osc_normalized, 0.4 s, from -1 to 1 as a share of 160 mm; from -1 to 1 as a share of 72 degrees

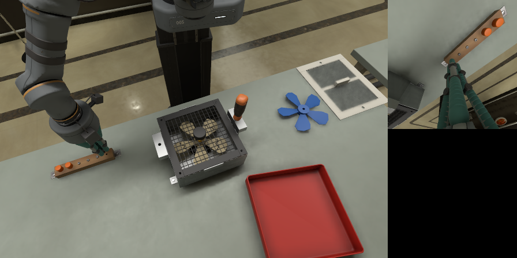R 465 -334 58, 0 0 -100, 19 -98 0, 8. Base. Camera 807 -63 687, -50 4 -86, 15 99 -4

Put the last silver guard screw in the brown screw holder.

[0.003, 0.003, -0.051, 0.005, -0.005, 0.000, 0.91, 0.000, 0.000, 0.000]
